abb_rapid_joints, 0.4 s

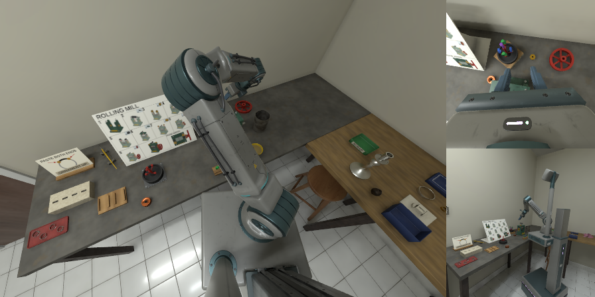R joints -49 45 -72 109 87 62 84, 629 59 1060, 45 33 -83, 57 -82 -1, 42. Torso joints 568. Base. Camera -8 145 1565, 53 -4 -85, -8 -100 0
MoveAbsJ [-48.7,45.2,-71.6,109.2,87.0,62.2,84.4], vmax, fine, tool0;
g_MoveTo 42.1;
Set_torso [568.3];
Set_base [0.0,0.0,0.0];

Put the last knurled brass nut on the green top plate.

MoveAbsJ [-47.7,46.7,-70.7,107.4,86.1,62.4,83.9], vmax, fine, tool0;
g_MoveTo 46.1;
Set_base [0.1,0.0,0.0];
